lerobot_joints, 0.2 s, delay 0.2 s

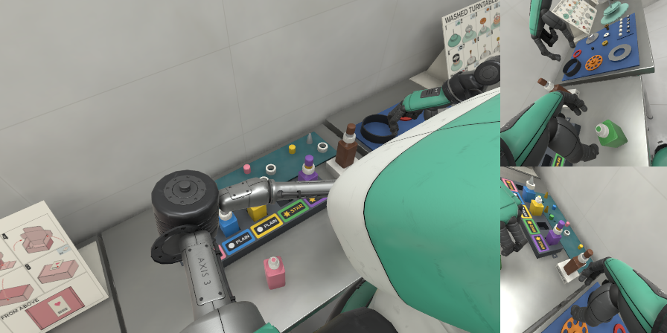R joints 125 114 -115 121 95 -64 -23, 367 -412 214, 0 0 -100, 87 49 0, 44, tips 15 17 124, 23 76 125, 6 77 126, -10 40 66, -22 39 59. L joints 93 -2 -102 110 48 -63 71, 278 -220 150, 0 0 -100, -60 80 0, 62, tips 15 -8 124, 24 -85 125, 6 -86 125, -10 -41 65, -22 -40 58. Torso joints 284. Base. Camera 45 194 776, 61 -27 -74, -50 -86 -10
{"right_j1.pos": 124.8, "right_j2.pos": 114.1, "right_j3.pos": -115.3, "right_j4.pos": 121.0, "right_j5.pos": 94.9, "right_j6.pos": -63.6, "right_j7.pos": -23.0, "right_grip.pos": 46, "right_thumb_x.pos": 14.8, "right_thumb_y.pos": 17.1, "right_thumb_z.pos": 124.5, "right_index_x.pos": 23.5, "right_index_y.pos": 76.1, "right_index_z.pos": 125.4, "right_middle_x.pos": 6.4, "right_middle_y.pos": 76.8, "right_middle_z.pos": 125.5, "right_ring_x.pos": -9.7, "right_ring_y.pos": 40.4, "right_ring_z.pos": 66.0, "right_little_x.pos": -21.6, "right_little_y.pos": 39.1, "right_little_z.pos": 59.4, "left_j1.pos": 92.7, "left_j2.pos": -2.2, "left_j3.pos": -102.0, "left_j4.pos": 109.7, "left_j5.pos": 48.4, "left_j6.pos": -63.5, "left_j7.pos": 71.0, "left_grip.pos": 65, "left_thumb_x.pos": 15.0, "left_thumb_y.pos": -8.3, "left_thumb_z.pos": 124.3, "left_index_x.pos": 24.0, "left_index_y.pos": -84.6, "left_index_z.pos": 125.2, "left_middle_x.pos": 6.1, "left_middle_y.pos": -85.9, "left_middle_z.pos": 125.5, "left_ring_x.pos": -9.8, "left_ring_y.pos": -41.2, "left_ring_z.pos": 65.2, "left_little_x.pos": -21.6, "left_little_y.pos": -39.8, "left_little_z.pos": 58.4, "t1.pos": 284.4, "forward.pos": 0.0, "left.pos": 0.0, "turn_left.pos": 0.0}

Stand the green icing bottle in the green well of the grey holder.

{"right_j1.pos": 124.8, "right_j2.pos": 114.0, "right_j3.pos": -115.4, "right_j4.pos": 120.9, "right_j5.pos": 94.9, "right_j6.pos": -63.5, "right_j7.pos": -23.1, "right_grip.pos": 46, "right_thumb_x.pos": 15.5, "right_thumb_y.pos": 17.5, "right_thumb_z.pos": 124.5, "right_index_x.pos": 22.7, "right_index_y.pos": 75.8, "right_index_z.pos": 125.5, "right_middle_x.pos": 6.3, "right_middle_y.pos": 76.6, "right_middle_z.pos": 125.5, "right_ring_x.pos": -9.7, "right_ring_y.pos": 40.6, "right_ring_z.pos": 65.5, "right_little_x.pos": -20.8, "right_little_y.pos": 39.0, "right_little_z.pos": 59.5, "left_j1.pos": 88.9, "left_j2.pos": -2.4, "left_j3.pos": -101.3, "left_j4.pos": 110.2, "left_j5.pos": 45.9, "left_j6.pos": -64.9, "left_j7.pos": 68.9, "left_grip.pos": 65, "left_thumb_x.pos": 15.0, "left_thumb_y.pos": -8.4, "left_thumb_z.pos": 124.3, "left_index_x.pos": 24.0, "left_index_y.pos": -84.8, "left_index_z.pos": 125.2, "left_middle_x.pos": 6.1, "left_middle_y.pos": -86.0, "left_middle_z.pos": 125.0, "left_ring_x.pos": -9.8, "left_ring_y.pos": -40.2, "left_ring_z.pos": 65.6, "left_little_x.pos": -21.2, "left_little_y.pos": -38.8, "left_little_z.pos": 59.7, "t1.pos": 285.5, "forward.pos": 0.0, "left.pos": 0.0, "turn_left.pos": 0.0}
